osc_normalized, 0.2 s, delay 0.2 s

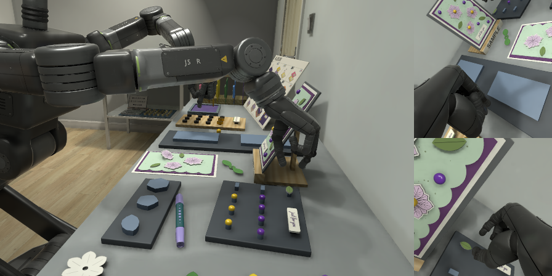R 751 -238 89, 0 0 -100, 100 -6 0, 12, tips 15 28 124, 15 66 126, 6 43 74, -10 40 66, -21 39 60. L 503 138 113, 0 -1 -100, -82 57 -1, 0, tips 21 -44 80, 18 -46 124, 7 -44 75, -10 -40 66, -22 -39 60. Base. Camera 644 -815 325, -11 94 -32, 99 13 3

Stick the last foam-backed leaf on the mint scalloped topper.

[0.001, 0.000, -0.130, 0.000, 0.000, 0.000, 0.76, 0.000, 0.000, 0.000, 0.000, 0.000, 0.000, 0.000, 0.000, 0.000, 0.000, 0.000, 0.000, 0.000, 0.000, 0.000, 0.000, 0.000, 0.000, 0.000, 0.000, 0.000, 1.00, 0.000, 0.000, 0.000, 0.000, 0.000, 0.000, 0.000, 0.000, 0.000, 0.000, 0.000, 0.000, 0.000, 0.000, 0.000, 0.000, 0.000, 0.000]
